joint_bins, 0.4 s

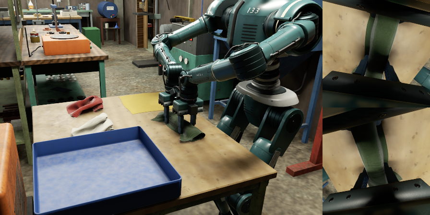R joints 63 26 -93 103 63 -82 -16, 376 -60 15, 0 -1 -100, 99 10 0, 42. L joints 78 21 -111 104 70 -69 4, 365 47 15, 2 0 -100, -100 -8 -2, 42. Torso joints 434. Base. Camera 873 958 518, -37 -85 -37, -92 40 2

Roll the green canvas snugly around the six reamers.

128 128 128 127 128 128 128 176 128 127 128 126 129 127 128 177 128 128 128 128
